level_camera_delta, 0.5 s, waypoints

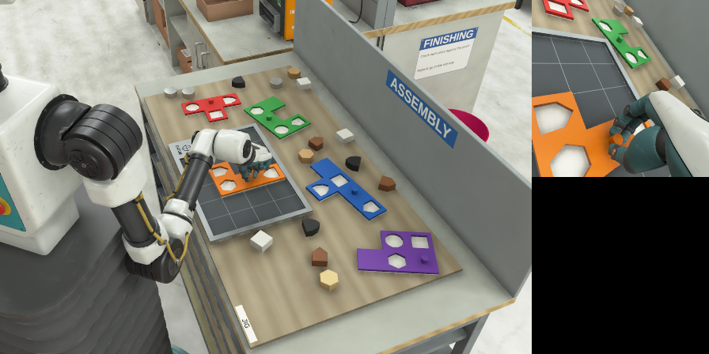R -43 978 1061, -2 100 5, 47 -3 88, 7, tips 14 36 124, 24 58 125, 5 57 125, -10 43 56, -22 42 51. Base. Camera 1021, 0 68 73, 100 0 0

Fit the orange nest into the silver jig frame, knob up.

R502500501500501500493t501516494i498490496m500493496r500499500l500500500 B500500500
